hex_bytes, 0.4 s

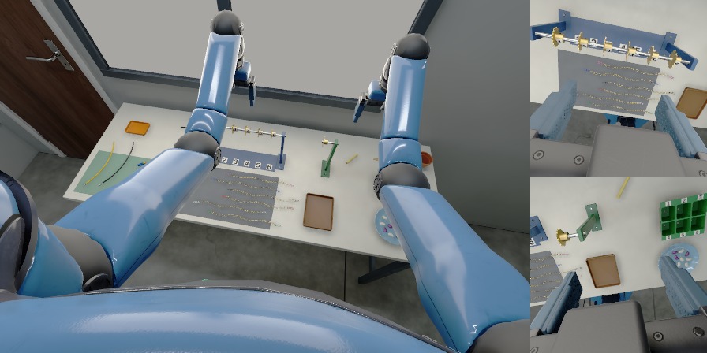R 332 584 535, 0 100 0, 98 0 -18, 94. L -92 575 614, 0 100 0, 98 0 -18, 94. Camera 928, 0 87 50, 100 0 0

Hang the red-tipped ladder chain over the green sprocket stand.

7C77C08587FF7FD7901DF805800806800800800000
